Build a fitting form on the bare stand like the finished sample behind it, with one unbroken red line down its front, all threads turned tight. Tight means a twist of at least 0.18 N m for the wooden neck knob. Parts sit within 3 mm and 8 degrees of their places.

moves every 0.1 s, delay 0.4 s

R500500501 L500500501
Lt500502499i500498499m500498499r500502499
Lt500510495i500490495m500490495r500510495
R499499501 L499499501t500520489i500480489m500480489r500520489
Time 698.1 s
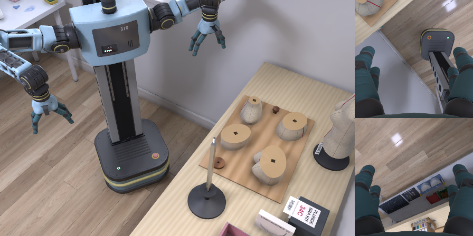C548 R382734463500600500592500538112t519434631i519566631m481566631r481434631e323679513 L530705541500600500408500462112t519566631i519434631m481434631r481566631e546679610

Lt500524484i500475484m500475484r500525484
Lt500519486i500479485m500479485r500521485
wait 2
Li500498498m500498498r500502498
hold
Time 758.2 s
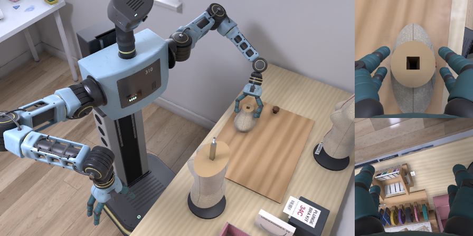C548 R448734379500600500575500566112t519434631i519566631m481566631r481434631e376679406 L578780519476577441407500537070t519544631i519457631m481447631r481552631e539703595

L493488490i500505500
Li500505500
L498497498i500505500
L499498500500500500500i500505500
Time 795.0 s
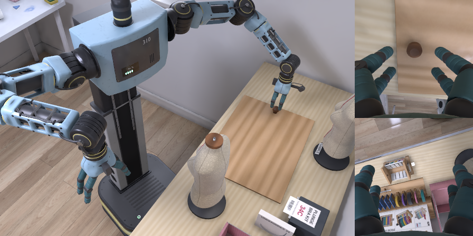C548 R448701379500600500575500566112t519434631i519566631m481566631r481434631e376646407 L617777533500600500455500411060t519538631i519462631m481462631r481538631e563679566

L499519500t500495500i500505500m500505500r500495500
L499518501t500495500i500505500m500505500r500495500
L499516501t500495500i500505500m500505500r500495500
L499512501t500495500i500505500m500505500r500495500
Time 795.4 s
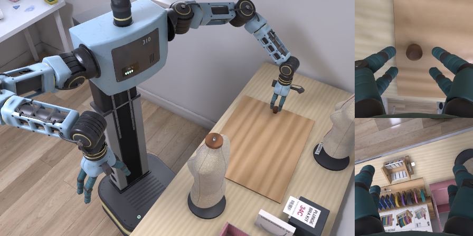C548 R448701379500600500575500566112t519434631i519566631m481566631r481434631e376646407 L617781533500600500455500411051t519534631i519466631m481466631r481533631e563680565

L499508500t500495500i500505500m500505500r500495500
L499503500t500495500i500506500m500506500r500495500
Lt500495500i500506500m500506500r500495500
Lt500495500i500506500m500506500r500496500
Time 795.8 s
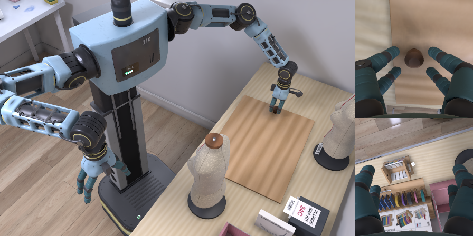C548 R448701379500600500575500566112t519434631i519566631m481566631r481434631e376646407 L617786533500600499455500411040t519528631i519472631m481471631r481528631e564683562

Lt500495500i500506500m500506500r500496500
Lt500495500i500506500m500506500r500496500
Lt500495500i500506500m500506500r500496500
Lt500495500i500506500m500506500r500496500
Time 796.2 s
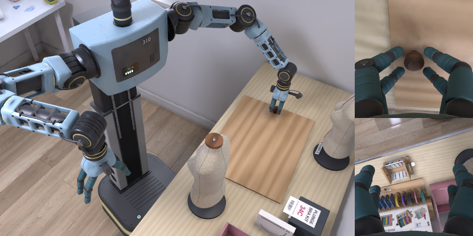C548 R448701379500600500575500566112t519434631i519566631m481566631r481434631e376646407 L617788533500600499455500411028t519522631i519478631m481478631r481523631e564684561

Lt500495500i500506500m500506500r500496500
Lt500495500i500506500m500506500r500496500
Lt500501500i500506500m500501500r500496500
Lt500501500i500501499r500496500
